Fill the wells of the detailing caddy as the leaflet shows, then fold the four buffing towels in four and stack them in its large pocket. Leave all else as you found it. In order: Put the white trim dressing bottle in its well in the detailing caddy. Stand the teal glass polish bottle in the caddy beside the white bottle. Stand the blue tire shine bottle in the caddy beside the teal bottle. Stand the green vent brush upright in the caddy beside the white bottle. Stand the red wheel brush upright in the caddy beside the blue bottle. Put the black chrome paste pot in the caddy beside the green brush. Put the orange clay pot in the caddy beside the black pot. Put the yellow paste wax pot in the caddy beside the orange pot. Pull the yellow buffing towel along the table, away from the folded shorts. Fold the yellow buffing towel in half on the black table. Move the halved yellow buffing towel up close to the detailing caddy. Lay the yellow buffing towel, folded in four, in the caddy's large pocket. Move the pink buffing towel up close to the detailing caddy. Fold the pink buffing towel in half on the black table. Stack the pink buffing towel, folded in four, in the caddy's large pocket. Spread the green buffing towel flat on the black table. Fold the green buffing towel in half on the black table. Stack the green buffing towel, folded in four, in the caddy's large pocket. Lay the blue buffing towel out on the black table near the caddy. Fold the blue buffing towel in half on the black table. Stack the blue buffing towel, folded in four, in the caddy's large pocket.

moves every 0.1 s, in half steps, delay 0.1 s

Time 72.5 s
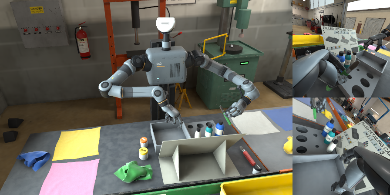C530 R537701522500600499580500439074t516502623i528592625m506593625r487540567e430658561 L625700542425566510522510597010t517469624i524443626m506443624r486457556e648670647

L479498504505474519500e482502539
L476500504505474519500
L472500503503474518500
L470500502501472518500
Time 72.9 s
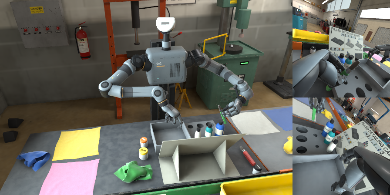C530 R537700521500600499580500439074t516502623i528592625m506593625r487540567e430658561 L621699543416554498502507600010t517469624i524443626m506443624r486457556e644671655

L469500501501472518500
L464504500499472517500
L462506500498472516500
L460506499495470516500
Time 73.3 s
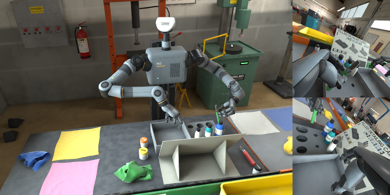C530 R537701522500600499580500439074t516502623i528592625m506593625r487540567e430658561 L614699542412543480480505598010t517469624i524443626m506443624r486457556e638672664

L458504498495470516500
L457504499495470516500e485488529
L457508499496472515500e491486524
L460508496496474515500e463518521
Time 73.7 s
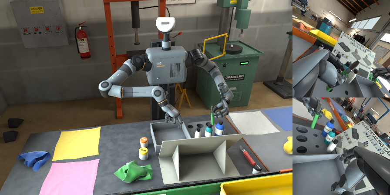C530 R537701522500600499580500439074t516502623i528592625m506593625r487540567e430658561 L605699541414531459458504591010t517469624i524443626m506443624r486457556e633672671

L458504495494476513500e410558523
L452502490496476512500e367580516
L441504481497478510500
L437502473497484507500
